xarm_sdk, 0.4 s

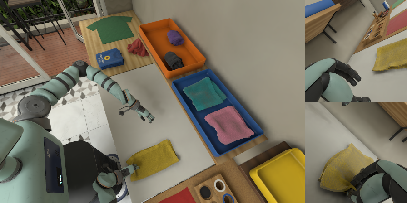R 346 -82 794, 26 8 -96, 96 -3 26, 4, tips 14 34 102, 17 50 105, 4 51 105. L 515 121 897, 12 -24 -96, -68 68 -26, 34, tips 13 -16 105, 18 -63 105, 4 -63 106. Base. Camera 405 -198 1696, 21 46 -86, 92 -39 1
right.set_servo_cartesian([346.3, -81.9, 794.5, 164.8, -4.8, 89.3])
right.set_gripper_position(40)
right.move_thumb(14.1, 34.0, 102.1)
right.move_index(17.5, 50.1, 104.6)
right.move_middle(3.8, 50.6, 104.6)
left.set_servo_cartesian([515.2, 120.8, 897.4, -164.9, -4.7, -136.2])
left.set_gripper_position(357)
left.move_thumb(12.7, -16.3, 104.5)
left.move_index(18.2, -62.6, 105.3)
left.move_middle(3.6, -62.9, 105.7)
base.move(0.0, 0.0, 0.0)

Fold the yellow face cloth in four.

right.set_servo_cartesian([348.8, -81.8, 793.3, 165.0, -4.8, 89.3])
right.set_gripper_position(0)
right.move_thumb(15.0, 48.9, 96.3)
right.move_index(16.5, 38.1, 100.6)
right.move_middle(3.7, 44.6, 102.6)
left.set_servo_cartesian([515.6, 120.8, 897.1, -165.0, -4.8, -136.2])
left.move_thumb(12.7, -16.9, 104.5)
left.move_index(18.1, -62.7, 105.3)
left.move_middle(3.6, -63.0, 105.6)
base.move(0.0, -0.1, 0.0)
